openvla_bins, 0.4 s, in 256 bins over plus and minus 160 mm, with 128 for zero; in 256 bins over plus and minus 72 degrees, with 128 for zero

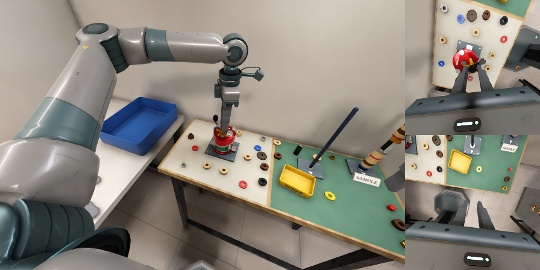R 389 99 293, 0 74 68, 93 25 -27, 29. L 83 -40 594, 0 74 68, 2 68 -74, 29. Base. Camera 1319, 0 -74 -68

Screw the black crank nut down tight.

128 128 128 128 128 128 57 128 128 128 128 109 111 1 128 128 128
